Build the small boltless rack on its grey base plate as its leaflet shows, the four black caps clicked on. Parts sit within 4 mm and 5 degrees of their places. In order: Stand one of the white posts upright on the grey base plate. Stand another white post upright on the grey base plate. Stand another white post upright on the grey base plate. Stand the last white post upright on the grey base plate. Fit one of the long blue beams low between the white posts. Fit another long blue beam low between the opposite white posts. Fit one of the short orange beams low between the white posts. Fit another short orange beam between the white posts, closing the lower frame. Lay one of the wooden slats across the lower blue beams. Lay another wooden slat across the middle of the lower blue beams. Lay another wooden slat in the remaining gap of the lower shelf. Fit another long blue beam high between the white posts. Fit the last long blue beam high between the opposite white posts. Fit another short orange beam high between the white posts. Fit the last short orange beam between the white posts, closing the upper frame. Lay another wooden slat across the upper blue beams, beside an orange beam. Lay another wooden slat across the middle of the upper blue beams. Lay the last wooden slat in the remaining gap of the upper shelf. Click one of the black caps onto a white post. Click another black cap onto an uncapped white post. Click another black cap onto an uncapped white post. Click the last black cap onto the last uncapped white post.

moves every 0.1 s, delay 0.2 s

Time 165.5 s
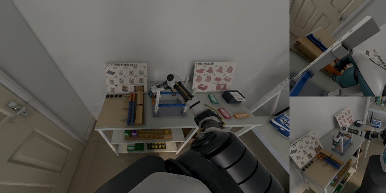C545 R519642386478597513402479496007t515535624i524558625m507557625r490543556l478542551e578604309

hold
hold
R500498500500498499500
R502499501499496498500
R503499501499495498500
R503498500499494499500
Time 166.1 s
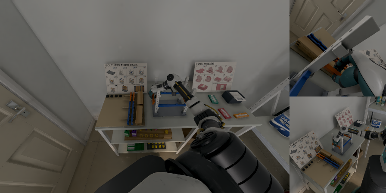C545 R520642387479597512402480493007t515535624i524558625m507557625r490543556l478542551e577604310

R504498499500494499500
R504498499500494500500
R503498498500496500500
R502498497500497500500
R502498495
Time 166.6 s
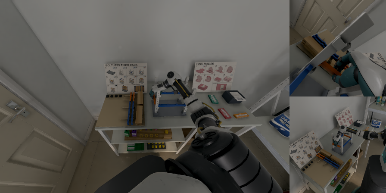C545 R521642387479597509403481485007t515535624i524558625m507557625r490543556l478542551e574603312

R502499495
R503498496
R505498498500502500500
R506499499500503500500
R506499498500504500500
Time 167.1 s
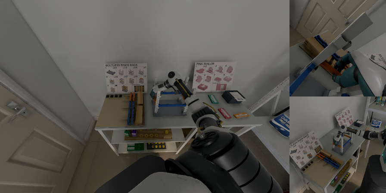C545 R523642386479597509403481486007t515535624i524558625m507557625r490543556l478542551e576602311

R504499499500504500500
R503498499500506500500
R502499499500507500500
R503499499500507500500
hold
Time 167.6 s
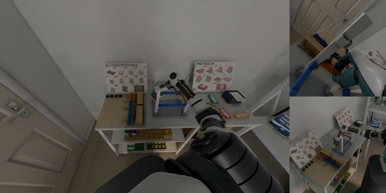C545 R525643386480597511402481493007t515535624i524558625m507557625r490543556l478542551e581601309

hold
hold
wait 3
R500499499
hold
hold
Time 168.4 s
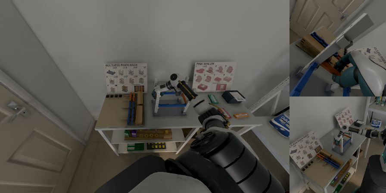C545 R526643386480597511402481497007t515535624i524558625m507557625r490543556l478542551e582601308

R499498499
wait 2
R499498499501500499500
R498499498
R498500498
R499502498
R499503499
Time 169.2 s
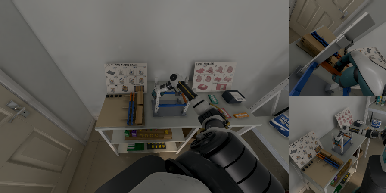C545 R526643386481597512402481497007t515535624i524558625m507557625r490543556l478542551e582601308

R500503499
R501501499
R502501499
R503501499
R503501499500500499500
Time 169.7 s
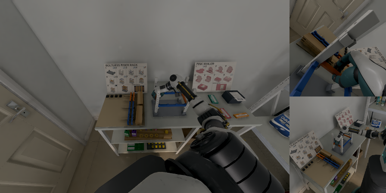C545 R526645386481597512402481497007t515535624i524558625m507557625r490543556l478542551e582602308

R500500499500499494500
R496500499501499489500
R493501499501500485500
R493502499501501485500
R493502499500501486500
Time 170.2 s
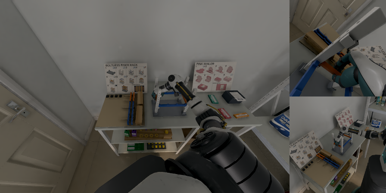C545 R526646386492599513400493496007t515535624i524558625m507557625r490543556l478542551e578604309

R494502499500500487500
R495500498500500491500
hold
hold
hold
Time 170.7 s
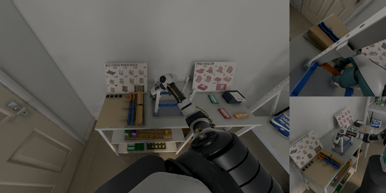C545 R525647386509599513401510497007t515535625i524558625m507557625r490543556l478542551e569609310

R500499498t501512496i498493497m499493497
Rt500504499i499498499m500498499
Rt500499500i500501500m500501500
R500498498t500497500i501503500m500503500
R500490498t500495500i500505500m500505500
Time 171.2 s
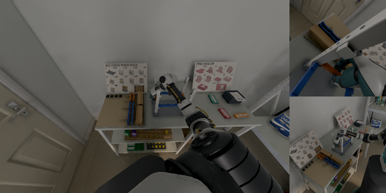C545 R525647386509599513401510496010t515533625i524559625m507559625r490543556l478542551e569609310

R498480498t500499500i500502500m500502500r500499502l500499501
R491472499501499501500t500493500i500508500m500508500r500498504
R481473498t500482500i500518500m500519500r500499503l501498505
R468478498501500501500t500479500i500521500m499521500r500499506l500500504
R458483496502501501500l500499503
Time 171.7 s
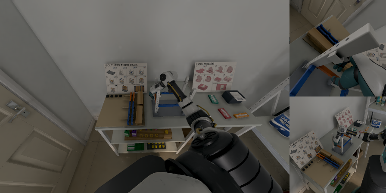C545 R520638386508599514400509496040t515519625i524574626m507575626r490541560l478540555e569608311

R453489491503501502500r500500503l500500502
R453495484505501502500r500500502
R456503476506501502500r500500502l501500502
R461510471506501502500
R467518467506501503500r500499501
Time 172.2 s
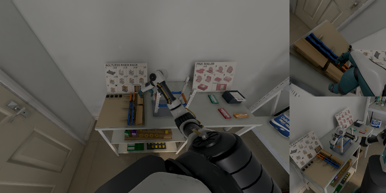C545 R500636379506598520400506498060t515509625i524584625m506584625r490541565l479539558e554616309

R474525466506501504500l500500501
R485531471504501504500
R494533478503501504500
R500532488
R500528494
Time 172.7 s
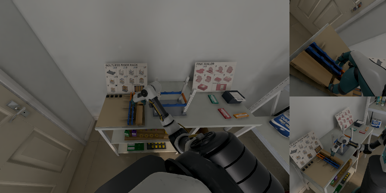C545 R491650367500596527400500500060t515509625i524584625m506584625r490540566l479539559e549628293

R500517498
R499506499
R499499500501500500500
R499498499
hold
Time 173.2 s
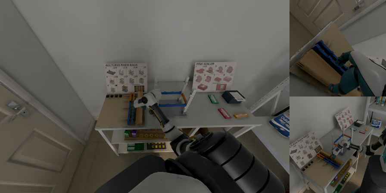C545 R491656367500596527400500500060t515509625i524584625m506584625r490540566l479539559e549630288

R499501499
R498507500
R497513501
R497516500
R498516500
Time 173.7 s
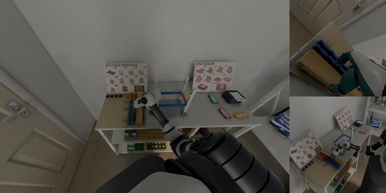C545 R491659367500596528400500500060t515509625i524584625m506584625r490540566l479539559e549630288

R500515499
R500511499t500504500i500495500m500495500
R500507499
Rt500504500i500495500m500495500
Rt500504500i500495500m500495500
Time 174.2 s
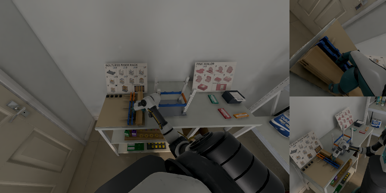C545 R491665367500596528400500500054t515511625i524581625m506580625r490540566l479539559e548631286

R499499499i500495500m500495500
Rt500504500i500495500m500495500
Ri499498499m500498499
Rt501513498i499495499m500495498r500501498l500500499
Rt502522496i499491498m500491497r500500497l501500497
Rt502524495i499490498m500490497r500500497
R499493499t502524495i499487498m500488497r500500497l501501497
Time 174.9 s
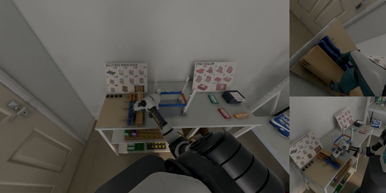C545 R491666367500596528400500500045t515516624i524576625m506576625r490540563l479539557e547631286

R499483499m500487497r500500497
R501473496r500500497l500500498
R504469489500498499500r500500497l500500498
R510469480499495498500
R518469473497491496500t501524495m499488497r500501498l500501498
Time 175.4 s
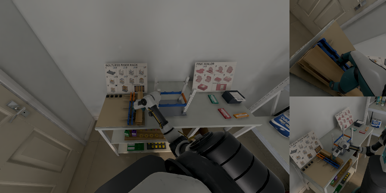C545 R492658366500596528400500500044t515516624i524575625m507575625r490540559l479540554e550630287

R527470469496488494500
R533471467494485492500
R536472466493483491500r499501499l500501499
R536472467492483490500
R535473468492483490500
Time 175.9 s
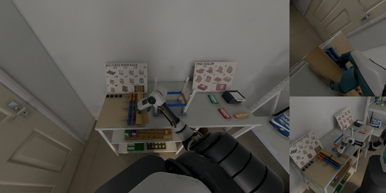C545 R506644350505598521403510477044t515516624i524575625m506575625r490541557l478542552e570623291

R533473469492484489500r500501499l500500499
R529475471492485489500
R525477474493486490500
R518483481495490492500
R509490490497495496500
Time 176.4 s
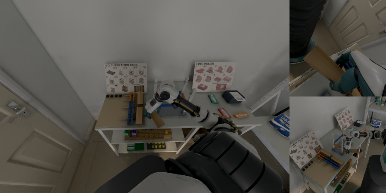C545 R520633338516598514414521454044t515516624i524575625m506575625r490542556l478542551e592599299

hold
hold
hold
hold
hold
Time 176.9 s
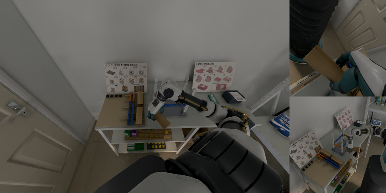C545 R523631335519597512416523450044t515516624i524575625m506575625r490542556l478542551e596593301

R498499500
hold
hold
B501500499
R498499500 B505500491
B514499476
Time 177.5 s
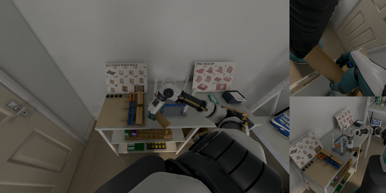C545 R522631335519597512416523450044t515516624i524575625m506575625r490542556l478542551e596594301

R497499501 B524498458
B532497443
B537496434
B540495430
B539496431
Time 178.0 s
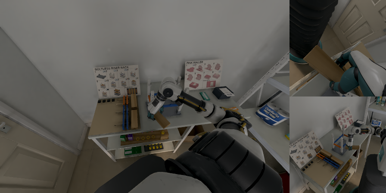C545 R522631336519597512416523450044t515516624i524575625m506575625r490542556l478542551e595595302

B535496438
B529497449
B520498464
B509500482
hold
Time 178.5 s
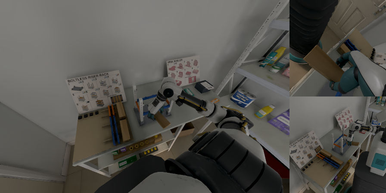C545 R523632335519597512416523450044t515516624i524575625m506575625r490542556l478542551e596594300

hold
hold
hold
hold
hold
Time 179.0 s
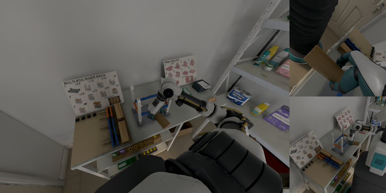C545 R522631336519597512416523450044t515516624i524575625m506575625r490542556l478542551e595594302

hold
hold
hold
R499498514501501502500
R500497531502502505500
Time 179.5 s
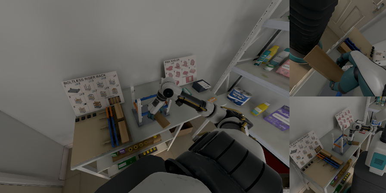C545 R522631336519597512416523450044t515516624i524575625m506575625r490542556l478542551e595594301

R501496547503503508500
R503495555504503509500
R505495560505503510500
R506495561505504511500
R508497560506504512500
